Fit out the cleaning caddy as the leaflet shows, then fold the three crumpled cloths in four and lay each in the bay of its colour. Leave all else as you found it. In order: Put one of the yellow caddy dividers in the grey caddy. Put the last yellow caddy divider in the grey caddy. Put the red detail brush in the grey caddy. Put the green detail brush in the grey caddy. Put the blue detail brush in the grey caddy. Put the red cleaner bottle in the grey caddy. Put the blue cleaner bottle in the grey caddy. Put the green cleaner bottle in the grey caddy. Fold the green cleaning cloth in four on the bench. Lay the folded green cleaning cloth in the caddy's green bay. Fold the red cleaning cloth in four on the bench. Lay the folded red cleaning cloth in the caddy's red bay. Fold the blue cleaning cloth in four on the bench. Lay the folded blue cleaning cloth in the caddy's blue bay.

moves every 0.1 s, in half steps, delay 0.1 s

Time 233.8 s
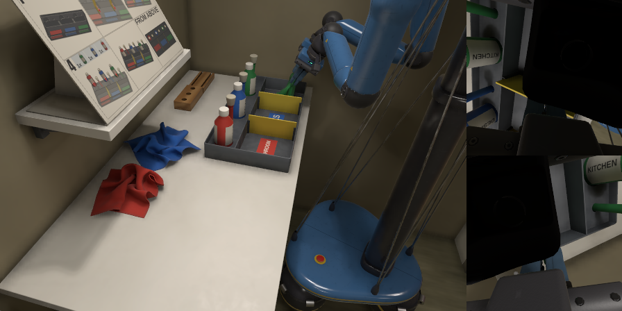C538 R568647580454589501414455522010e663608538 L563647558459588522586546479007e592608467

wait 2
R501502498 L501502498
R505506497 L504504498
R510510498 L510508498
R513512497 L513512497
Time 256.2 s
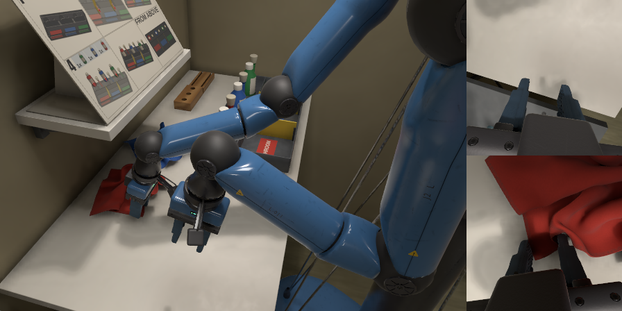C538 R441674412473596506524500597036e531593426 L483637357477597506594524477040e566608329

R503494500502500501500
R502486501502500504500
R502478501502500507500
R499474502502500507500
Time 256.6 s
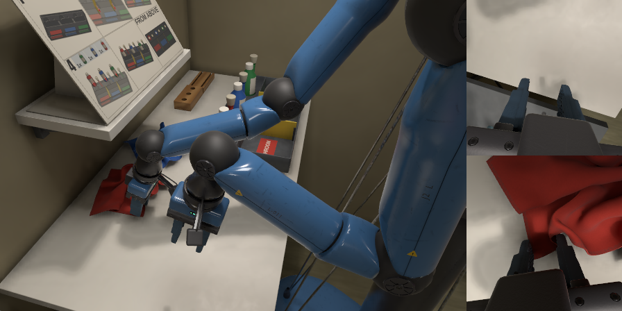C538 R441672413471595507524500597033e533594426 L482637357477597506594524477040e566608329

R497476503501500506500
R489484504
R488496505
R489506504
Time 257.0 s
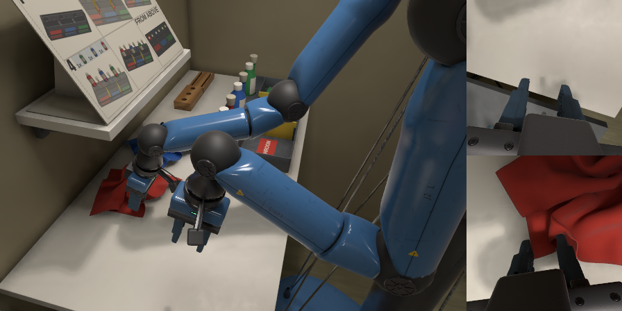C538 R440668413468594508524500597033e535596427 L483637357477597506594524477040e566608329

R490512502500500497500
R496518502499500494500
R500520500499500494500
R500518500498500496500
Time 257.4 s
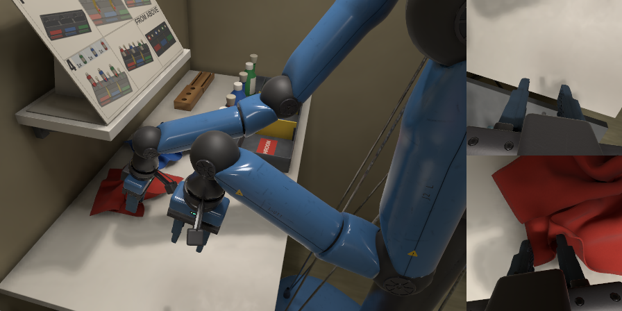C538 R438672414470595508524500597033e531593426 L483637357477597506594524477040e566608329

R502516501498500496500
R502510501
R500508500500500497500
hold
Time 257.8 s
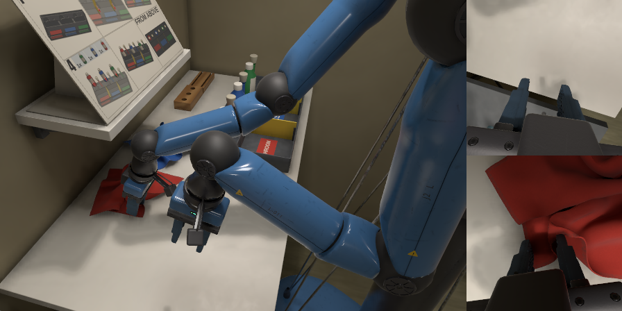C538 R438674414472596507524500597033e528591426 L483637357477597506594524477040e566608329

hold
hold
R502504501500500500497
hold
hold
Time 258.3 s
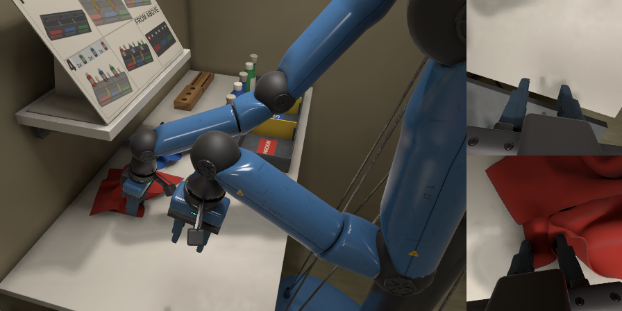C538 R438674414473596506524500597033e527590426 L483637357477597506594524477040e566608329

hold
R502504501501500498497
hold
hold
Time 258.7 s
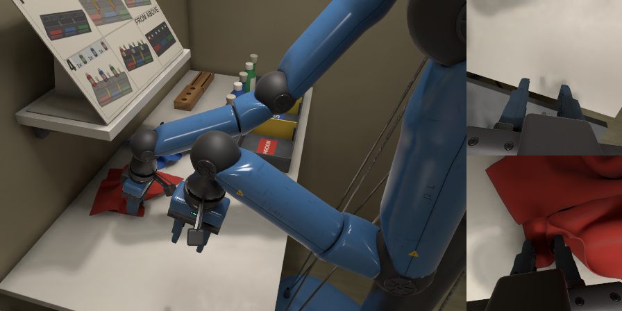C538 R438674414473596506524500597027e527590426 L483637357477597506594524477040e566608329

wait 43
R502504501500500500497
hold
hold
hold
R502504501501500498497
hold
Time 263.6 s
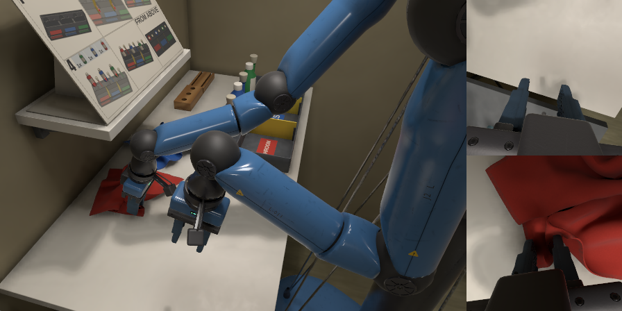C538 R438674414473596506524501597025e527590426 L483637357477597506594524477040e566608329

R503504503500500500497
hold
hold
R502504501
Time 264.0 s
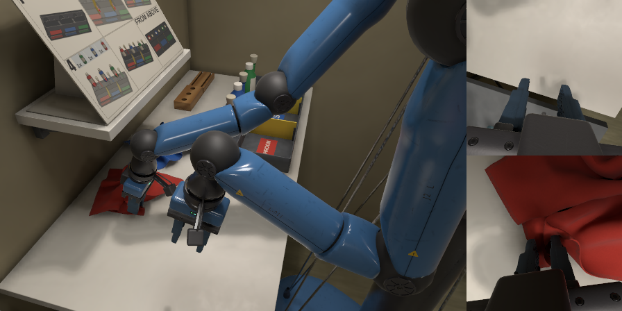C538 R438674414473596506524501597019e528591426 L483637357477597506594524477040e566608329

R502504501501502498497
hold
R502504501501500498497
hold
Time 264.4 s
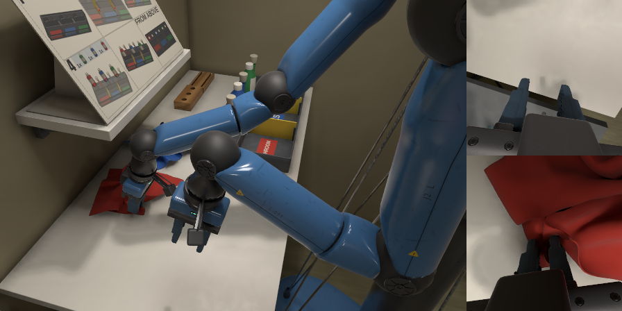C538 R438674414473596506525500597016e527590426 L483637357477597506594524477040e566608329

R502504501500500500497
hold
R502504501500500500497
hold
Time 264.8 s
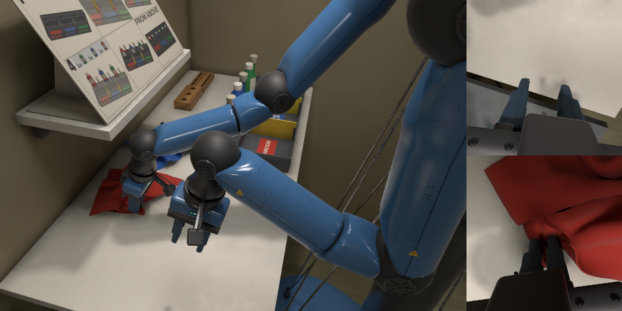C538 R438674414473596506525501597011e527590426 L483637357477597506594524477040e566608329

R503504503501500498497
hold
hold
hold
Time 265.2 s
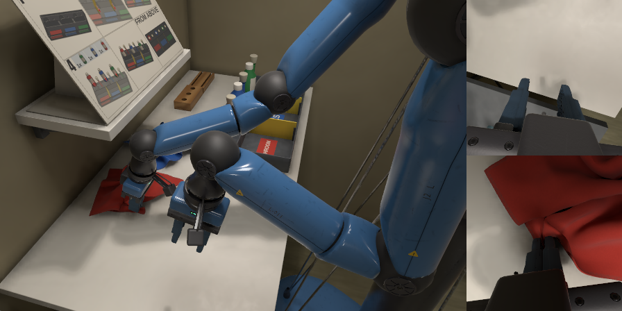C538 R438674414473596506525500597004e527590426 L483637357477597506594524477040e566608329

hold
R502504501500500500507
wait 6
R506502499
R511498499
R519494495
R526490493500498500500
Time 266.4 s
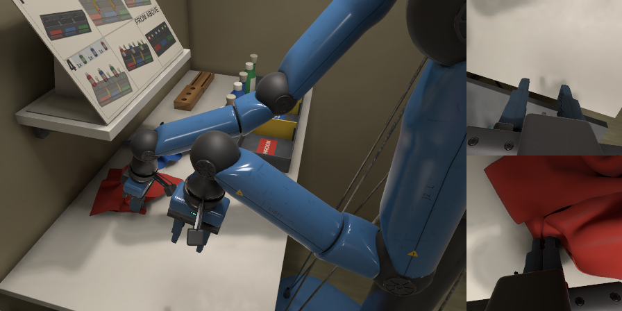C538 R439674414473596507525500597004e529591426 L483637357477597506594524477040e566608329

R538490492501494498500
R550490490500490497500
R557494488500484497500
R561496489501480496500
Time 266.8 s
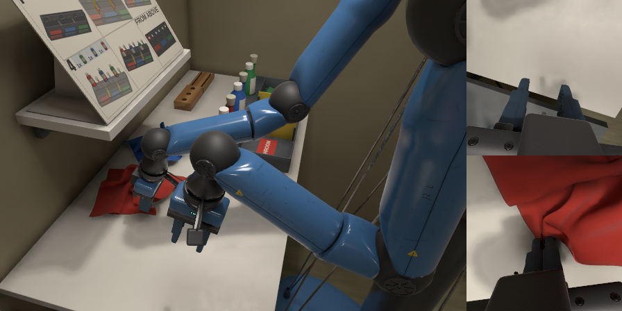C538 R447672412474596505521500598004e538598427 L483637357477597506594524477040e566608329

R564498488499480494500
R564500488499480494500
R564500488499478494500
R565498491499478494500
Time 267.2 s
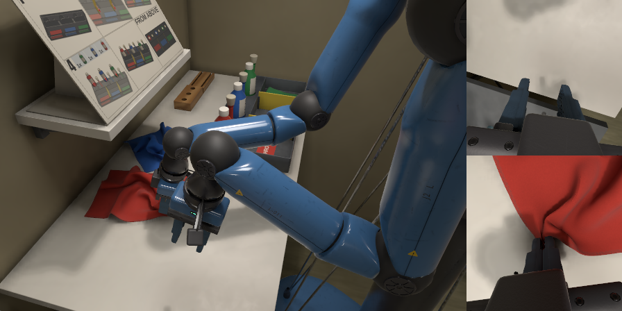C538 R461671409476597502505500600004e551604429 L483637357477597506594524477040e566608329

R562498497499476494500
R560500503499472494500
R558500512502470494500
R557500516502468494500
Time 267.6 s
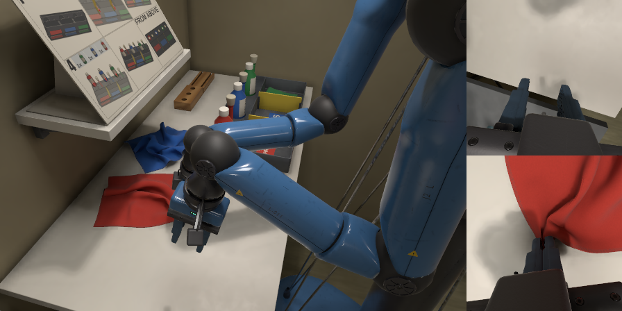C538 R475671408480598497486500599004e563607432 L483637357477597506594524477040e566608329

R556502518502468494500
R556502518502468494500
R554500519502468494500
R555500522502468494500
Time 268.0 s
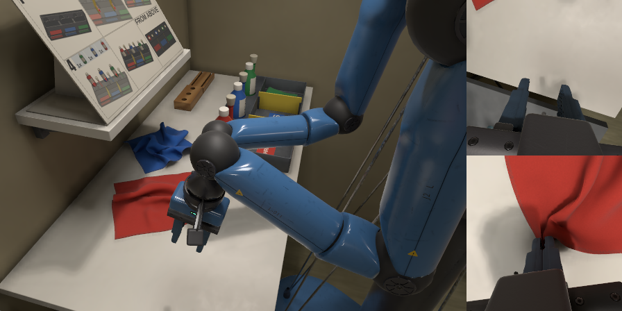C538 R487671412485599495463499593004e573609435 L483637357477597506594524477040e566608329

R556502523502470494500
R555502525502472494500
R555502528504472495500
R555502530504472495500
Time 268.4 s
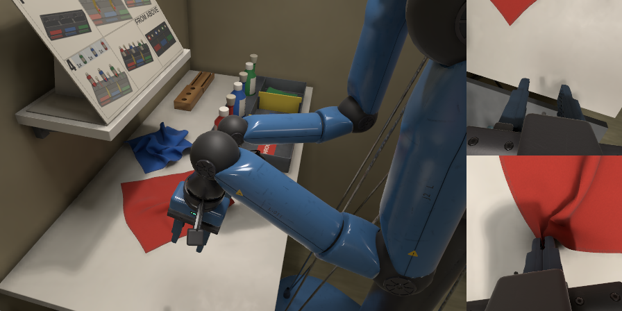C538 R500671417491599494442500582004e583609438 L483637357477597506594524477040e566608329

R554502532504474495500
R553502531503476497500
R548502527503478497500
R539500522503480497500
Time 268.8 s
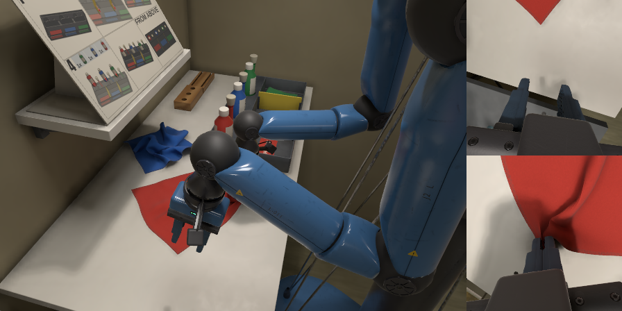C538 R512672424495600494427500568004e593608439 L483637357477597506594524477040e566608329

R528500516504486498500
R518500510503492500500
R509502505501496498500
hold
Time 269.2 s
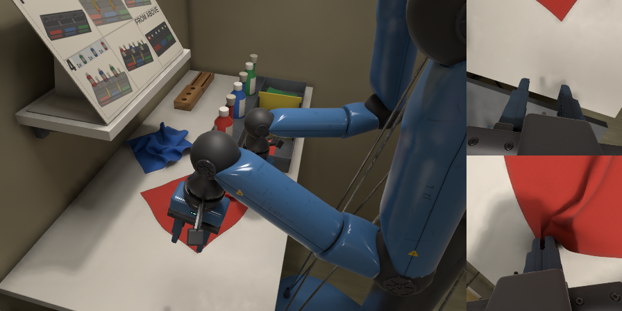C538 R518672427496600496420500560004e599607440 L483637357477597506594524477040e566608329

hold
hold
L499506507498502499500
L500516516498506496500
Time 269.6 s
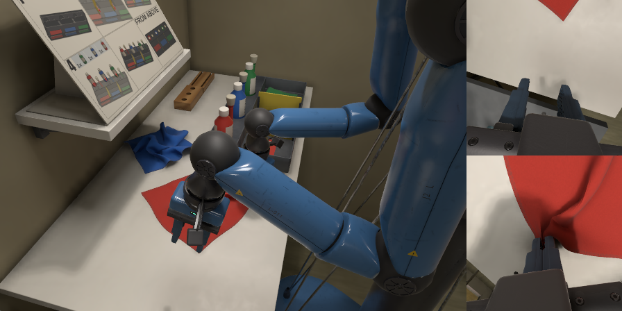C538 R518672428497600496420500559004e599607440 L483637357477597506594524477040e566608329

L500530528498512493500
L501542540496516492500
L500552550495520488500
L500558557494524485500
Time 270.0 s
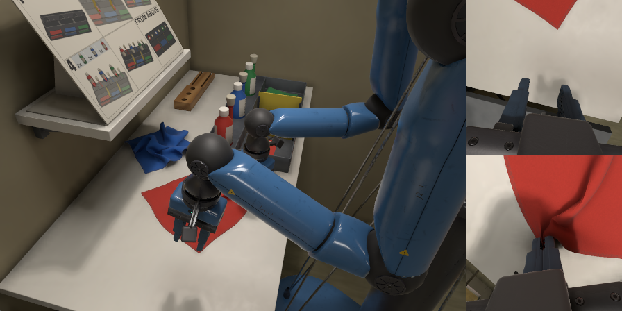C538 R518672428497600496420500559004e599607440 L483643363482598505593519469040e563609329

L497560560494526485500
L498560558495524488500
L499558554495522488500
L500556547496518489500
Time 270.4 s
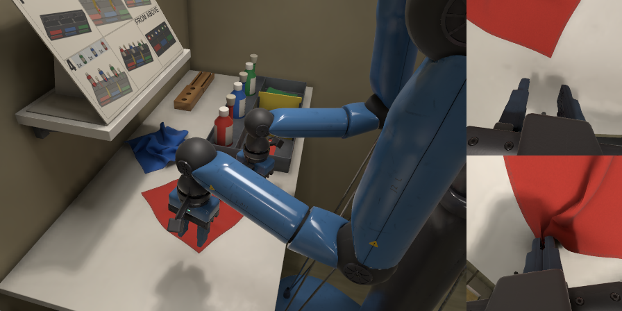C538 R518672428497600496420500559004e599607440 L482656376493600502587507451040e554609334

L499552538498512493500
L500548528498508496500
L499540520
L498534512
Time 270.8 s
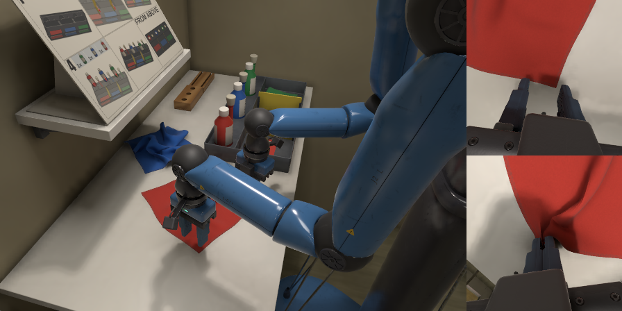C538 R518672428497600496420500559004e599607440 L482668385500600500582500442040e547609339

L499526504
L500520503
L502512501
L500506500
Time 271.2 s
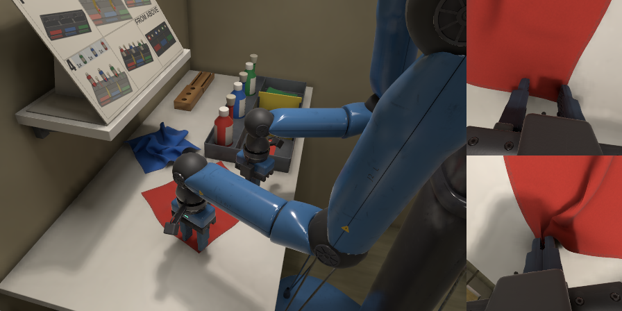C538 R518672428497600496420500559004e599607440 L482675386500600500582500442040e546608340

hold
hold
L500504500500502500497
hold
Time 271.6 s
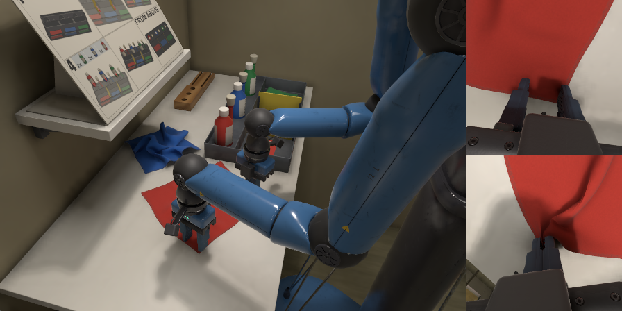C538 R519672428497600496420500559004e599607440 L482675386500600500581500442040e546608340

L501504498
L501504498501500498497
hold
L501504498498500499497
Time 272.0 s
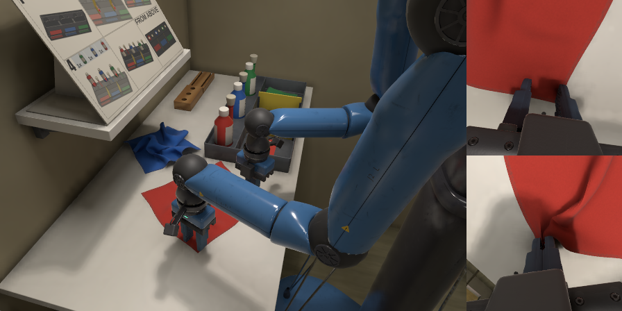C538 R519672428497600496420500559004e599607440 L482675387500600501581500441034e546608340

hold
hold
L501504498500498500497
hold
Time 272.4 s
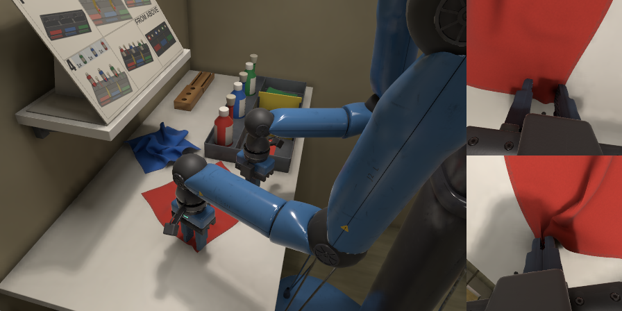C538 R519672428497600496420500559004e599607440 L482675387500600500581500441029e546608340

L501504498500500500497
hold
hold
L501504498498500499497
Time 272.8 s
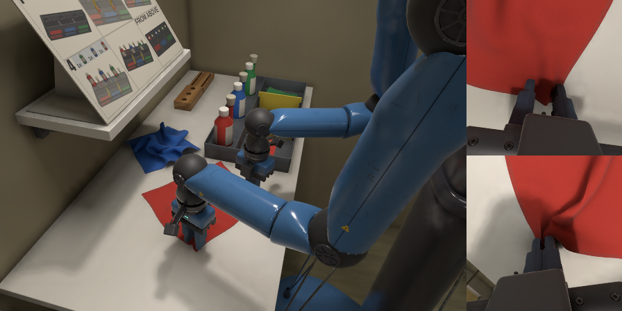C538 R519672428497600496420500559004e599607440 L482675387499600500581501442026e546608340

hold
L501504498500500500497
hold
L503504497500500500497
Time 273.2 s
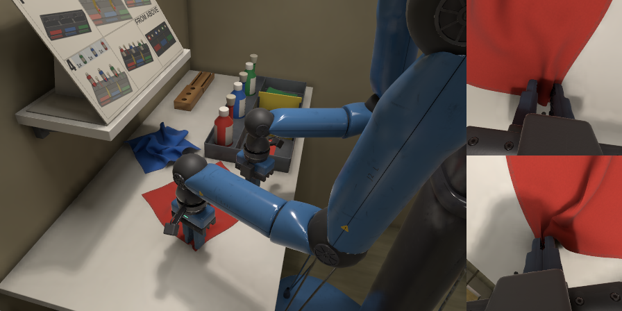C538 R518672428497600496420500559004e599607440 L482675387499600500581500442021e546608340

hold
hold
L501504498500500497497
hold
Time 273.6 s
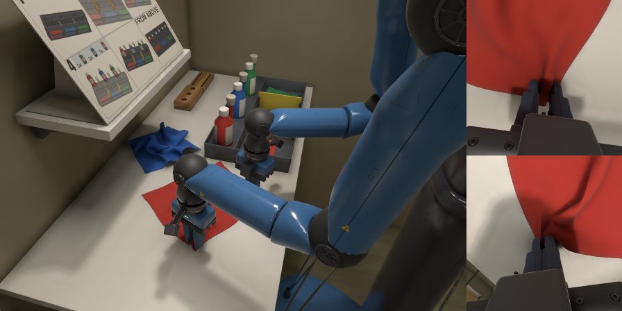C538 R519672428497600496420500559004e599607440 L482675387499600500581501442015e546608340

L501504498500500500497
hold
L503504497500500500497
hold
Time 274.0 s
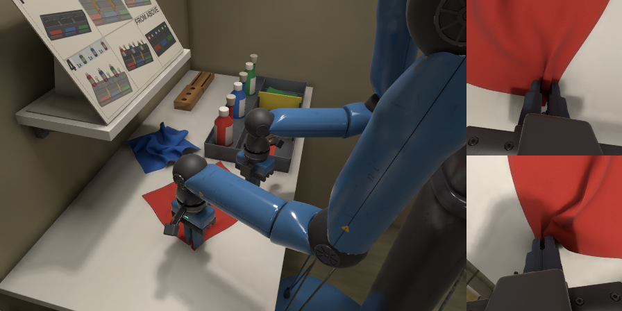C538 R518672428497600496420500559004e599607440 L482675387500600500581501442011e546608340

L501504498498500499497
hold
hold
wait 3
R497494500 L500498497500500500500
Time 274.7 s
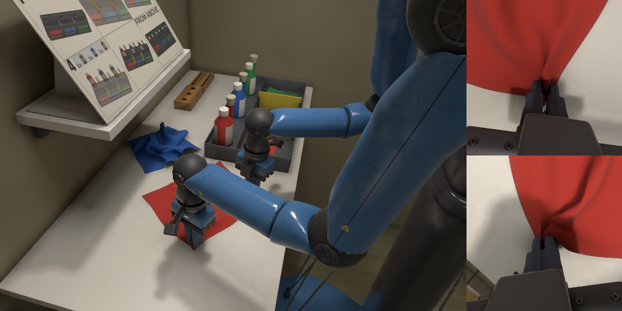C538 R519672428497600496420500559004e599607440 L482675387500600500581500442010e546608340

R496488502502498501500 L500488497502500501500
R492478504504498501500 L498474496503500503500
R488468505506500502500 L497460495502500504500
R482460506507500504500 L495450496503500505500
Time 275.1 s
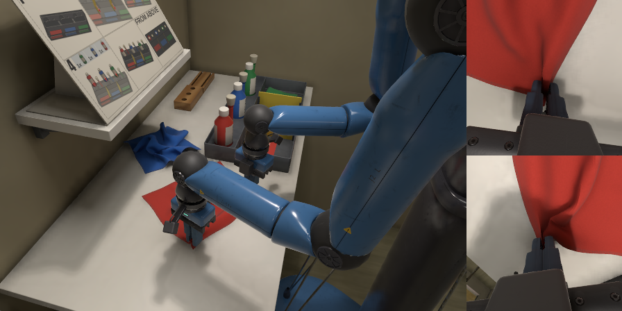C538 R517668428496600498419498559004e599607440 L481671386498600501581502442010e547609339

R476454506509498502500 L494442495505500507500
R471450507509496505500 L489438494505496507500
R465444507508494506500 L484436494504492508500
R458438510508490509500 L481434495505490509500
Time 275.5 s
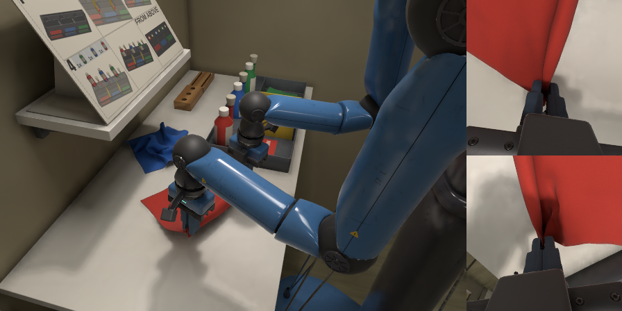C538 R511658430493600504418492557004e595608439 L480658385493600505582508443010e549609337

R451434509507486511500 L478434495507486511500
R450432508507484511500 L477432494505484512500
R447432508508484512500 L474430494505484512500
R447432508507484514500 L474432494507484514500
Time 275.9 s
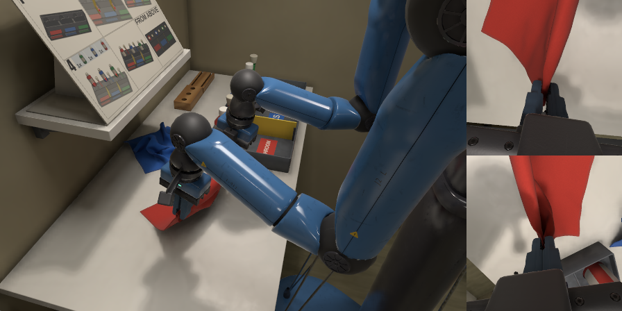C538 R501643432484598508414482547004e587609438 L475643384484598508586518453010e549609337

R447434508507484514500 L474436494507486511500
R447438508505486512500 L471440497507486511500
R447442508505488512500 L470444499504486511500
R445448509505488512500 L466448500504488511500
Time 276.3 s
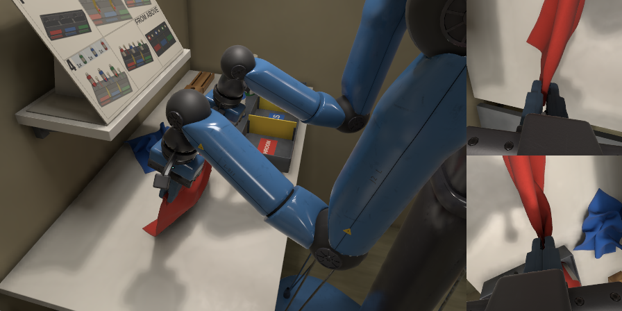C538 R489629433474596510411472536004e576609437 L469629383474596511589528464010e546608339

R447454511505488509500 L465452502504490511500
R447456511504490511500 L465454505504490511500
R445456509504490511500 L465456505504490511500
R451460509504492511500 L469460503502490510500
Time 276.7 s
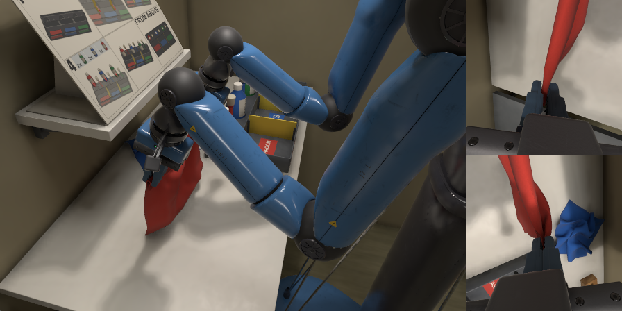C538 R477619436465593511411464528004e566608436 L461619383465593511589537472010e540607342

R460466508502494510500 L472466503501492508500
R472476505502494507500 L480476502502496507500
R482484503 L489486501502498504500
L496494499500498503500
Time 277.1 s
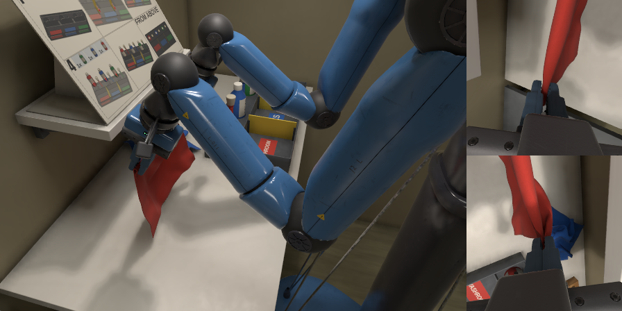C538 R469612437459591510412458523004e558606436 L455612384459591511588542477010e535606345

L500498500
hold
R500498500
hold
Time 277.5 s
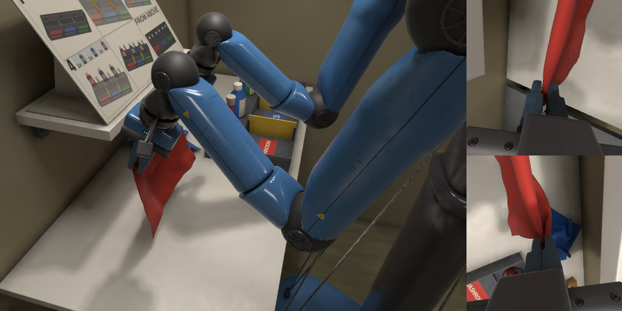C538 R469612437459591511412458523004e557606436 L455612384459590510588543478010e535606345

hold
hold
hold
hold
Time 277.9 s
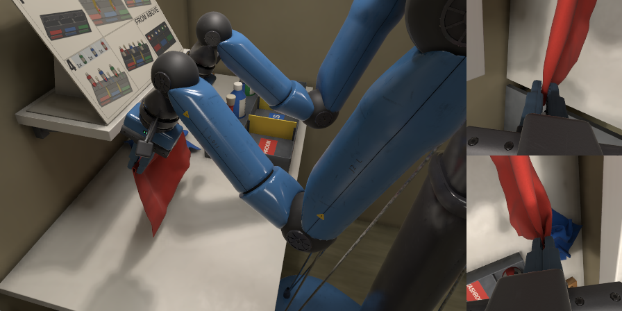C538 R468612437459591510412458523004e557606436 L455612384459590510588543478010e535606345

hold
hold
hold
hold
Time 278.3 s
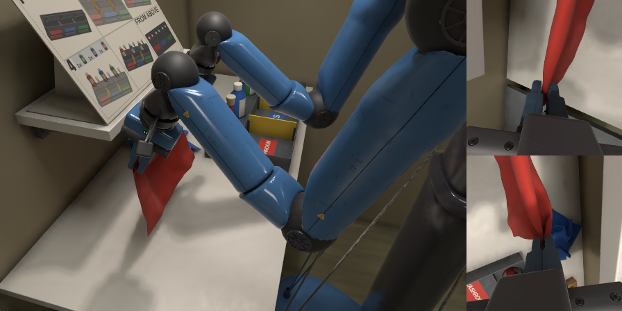C538 R469612437459591510412458523004e557606436 L455612384459590510588543478010e535606345

hold
hold
L500498500
hold
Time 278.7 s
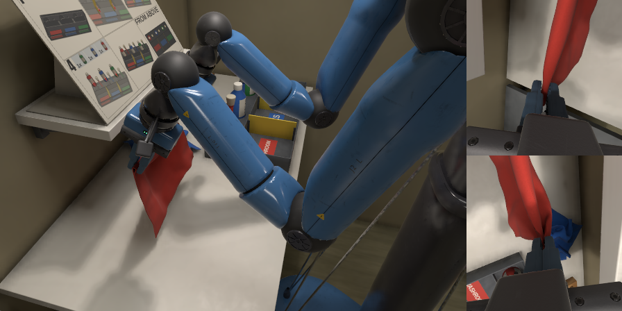C538 R469612437459591510412458523004e557606436 L455612384459590510588543478010e535606345

hold
hold
hold
hold
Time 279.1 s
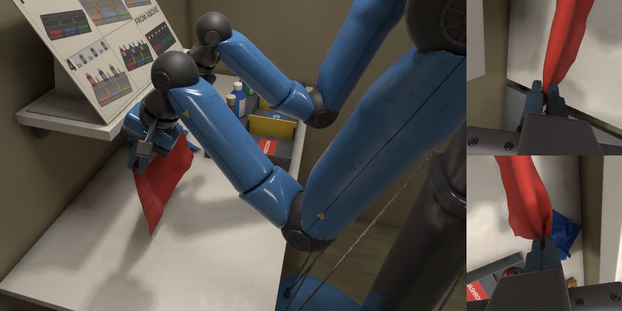C538 R469612437459591510412458523004e557606436 L455612384459590510588543478010e535606345

hold
hold
hold
hold
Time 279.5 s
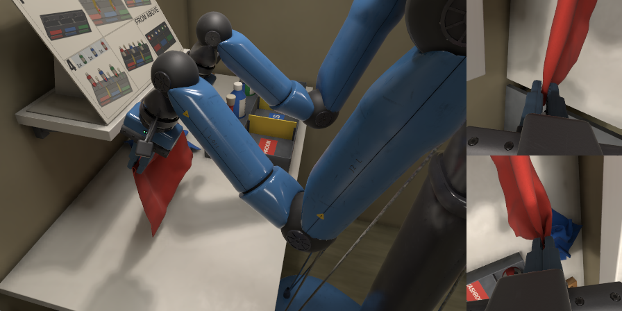C538 R469612437459591510412458523004e557606436 L455612384459590510588543478010e535606345

hold
hold
hold
hold
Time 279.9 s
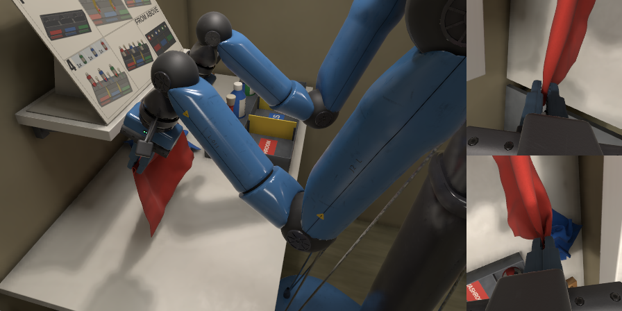C538 R469612437459591510412458523004e557606436 L455612384459590510588543478010e535606345

hold
hold
R501500498 L501500498
R507504498 L506504499
R513508497 L513508497500500497500
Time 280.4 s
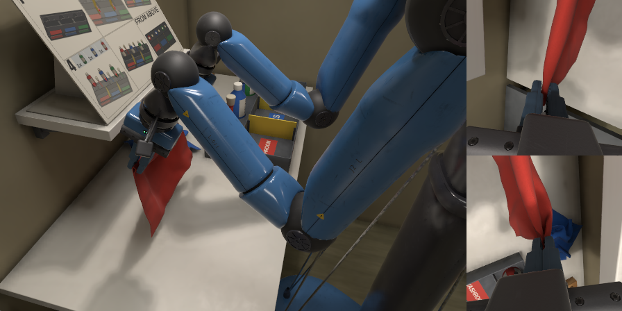C538 R469612437459591510412458523004e557606436 L455612384459590510588543478010e535606345

R522516495498498499500 L522516495
R532524493498498496500 L530524491500500497500
R542534490499500494500 L542534490499500494500
R549544488499500494500 L549542488498500493500
